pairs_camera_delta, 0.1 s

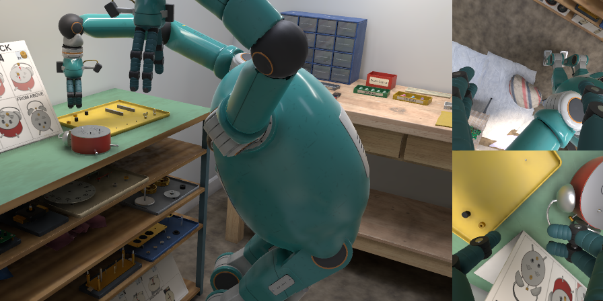R -457 -136 1596, -7 94 35, 30 35 -89, 55, tips 0 -42 142, 12 30 131, -12 29 131. L -144 -144 1005, -6 93 36, 11 -35 93, 126, tips 0 75 145, 12 -74 147, -12 -74 147. Base. Camera 559, 6 -93 -36

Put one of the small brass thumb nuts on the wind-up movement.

R: position x=-17 y=-11 z=+26 rotation rx=+1.3 ry=-12.8 rz=-4.8 grip=-17 thumb thumb_x=+0 thumb_y=+11 thumb_z=-12 index index_x=+0 index_y=-10 index_z=-1 middle middle_x=+0 middle_y=-7 middle_z=-1 | L: position x=+0 y=+0 z=+0 | base forward=+0 left=+0 turn_left=+0.0
